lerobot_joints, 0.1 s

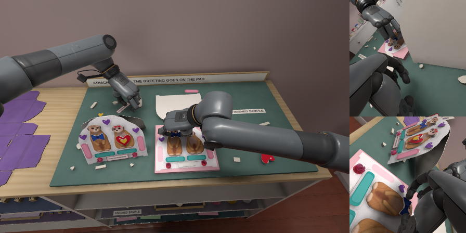R joints 42 56 -63 130 48 -51 -1, 461 -5 48, 24 -2 -97, 18 98 3, 17, tips 17 23 108, 26 68 109, 6 45 65, -13 42 58. L joints 73 52 -76 71 128 -80 -92, 586 178 51, -1 1 -100, 48 88 0, 12, tips 17 -26 108, 26 -66 109, 6 -44 75, -13 -40 67. Torso joints 656. Base. Camera 126 0 555, 63 0 -77, -1 -100 0
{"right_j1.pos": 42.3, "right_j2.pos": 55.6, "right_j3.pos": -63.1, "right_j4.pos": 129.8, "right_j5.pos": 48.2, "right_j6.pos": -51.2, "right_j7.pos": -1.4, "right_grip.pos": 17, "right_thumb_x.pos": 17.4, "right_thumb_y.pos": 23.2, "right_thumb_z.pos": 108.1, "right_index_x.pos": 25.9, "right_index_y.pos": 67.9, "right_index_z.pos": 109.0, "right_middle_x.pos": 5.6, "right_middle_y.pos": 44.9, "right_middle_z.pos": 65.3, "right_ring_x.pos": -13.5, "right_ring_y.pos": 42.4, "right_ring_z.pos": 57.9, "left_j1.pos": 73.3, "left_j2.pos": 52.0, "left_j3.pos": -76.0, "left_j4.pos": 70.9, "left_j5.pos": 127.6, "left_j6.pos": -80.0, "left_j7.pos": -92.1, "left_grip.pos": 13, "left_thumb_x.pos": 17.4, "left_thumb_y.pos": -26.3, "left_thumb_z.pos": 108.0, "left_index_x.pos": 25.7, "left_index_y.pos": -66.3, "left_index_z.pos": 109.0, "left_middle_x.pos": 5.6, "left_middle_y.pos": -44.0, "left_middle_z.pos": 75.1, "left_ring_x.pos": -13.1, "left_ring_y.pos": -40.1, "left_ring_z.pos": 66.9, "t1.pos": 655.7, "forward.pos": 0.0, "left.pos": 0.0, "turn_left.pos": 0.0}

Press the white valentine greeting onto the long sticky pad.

{"right_j1.pos": 42.8, "right_j2.pos": 54.6, "right_j3.pos": -64.2, "right_j4.pos": 129.4, "right_j5.pos": 49.7, "right_j6.pos": -50.0, "right_j7.pos": -4.5, "right_grip.pos": 1, "right_thumb_x.pos": 17.8, "right_thumb_y.pos": 26.2, "right_thumb_z.pos": 107.0, "right_index_x.pos": 25.9, "right_index_y.pos": 63.0, "right_index_z.pos": 107.2, "right_middle_x.pos": 5.6, "right_middle_y.pos": 44.9, "right_middle_z.pos": 65.3, "right_ring_x.pos": -13.4, "right_ring_y.pos": 42.4, "right_ring_z.pos": 57.8, "left_j1.pos": 72.2, "left_j2.pos": 48.9, "left_j3.pos": -75.2, "left_j4.pos": 59.8, "left_j5.pos": 127.1, "left_j6.pos": -83.5, "left_j7.pos": -97.5, "left_grip.pos": 13, "left_thumb_x.pos": 17.4, "left_thumb_y.pos": -26.4, "left_thumb_z.pos": 108.0, "left_index_x.pos": 25.7, "left_index_y.pos": -66.2, "left_index_z.pos": 108.7, "left_middle_x.pos": 5.6, "left_middle_y.pos": -44.0, "left_middle_z.pos": 74.7, "left_ring_x.pos": -13.1, "left_ring_y.pos": -40.1, "left_ring_z.pos": 66.6, "t1.pos": 654.2, "forward.pos": 0.0, "left.pos": 0.0, "turn_left.pos": 0.0}
